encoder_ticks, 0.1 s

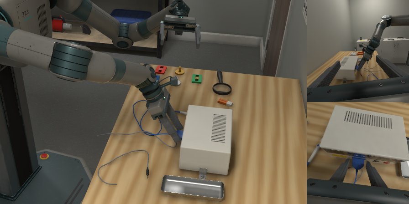R joints 99 21 -124 99 -122 51 -94, 720 -81 857, 49 8 -87, 16 -99 0, 59. L joints 31 33 -3 101 -75 74 -42, 639 195 1074, 29 -95 -13, -95 -30 8, 128. Torso joints 700. Camera 1013 -1263 1824, -26 78 -57, 95 32 2
3170,2290,637,3173,659,2624,982,59,2396,2423,2018,3203,1198,2886,1571,128,700

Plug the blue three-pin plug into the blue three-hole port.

3170,2289,637,3169,660,2623,981,60,2396,2423,2017,3202,1197,2886,1570,128,700
